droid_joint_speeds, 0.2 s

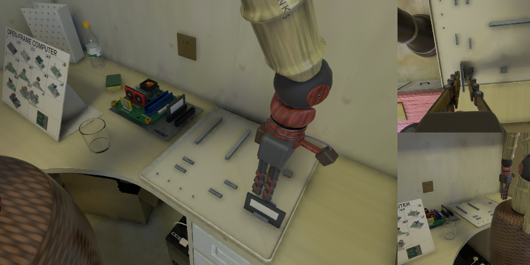R joints 55 24 39 86 1 32 -124, 355 -461 907, 0 1 -100, 93 -37 0, 19. Torso joints 313. Base. Camera -2 -407 1379, 70 21 -68, 29 -96 0

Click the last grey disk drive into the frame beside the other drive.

[0.10, 0.13, 0.02, -0.08, 0.04, -0.06, -0.31, 0.86, 0.000, 0.000, 0.000, 0.00]
